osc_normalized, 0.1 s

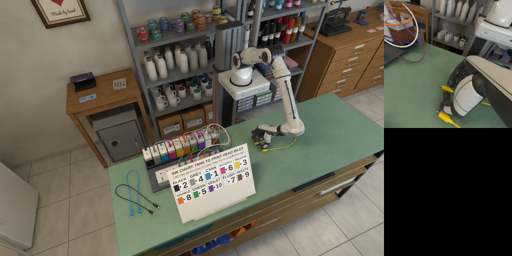R 552 -154 850, 1 -37 -93, -100 -2 0, 10, tips 24 44 155, 25 89 156, 9 62 106, -14 57 94, -30 56 85. Base. Camera 1247 -791 1960, -66 20 -73, 36 93 -7

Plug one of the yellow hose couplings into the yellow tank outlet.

[-0.001, 0.000, -0.005, 0.000, 0.000, 0.000, 0.91, 0.004, 0.038, 0.003, 0.009, -0.024, 0.000, 0.000, 0.000, 0.000, 0.000, 0.000, 0.000, 0.000, 0.000, 0.000, 0.000, 0.000, 0.000]
